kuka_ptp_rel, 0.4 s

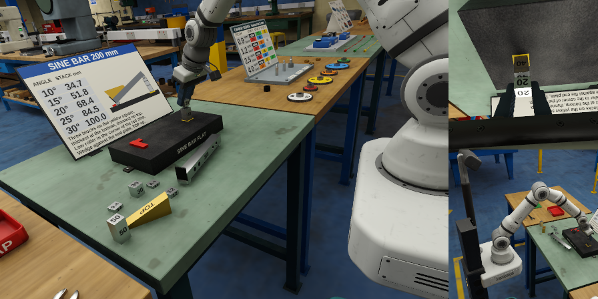R joints 15 35 99 10 19 -16, 696 -160 116, 46 -6 -89, 15 99 1, 23. Torso joints 544. Base. Camera 174 554 389, 43 -77 -47, -89 -44 -10

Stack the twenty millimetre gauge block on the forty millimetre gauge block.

PTP_REL {A1 0.02, A2 0.79, A3 0.10, A4 0.50, A5 -0.84, A6 -0.55}
GRIP(52.3)
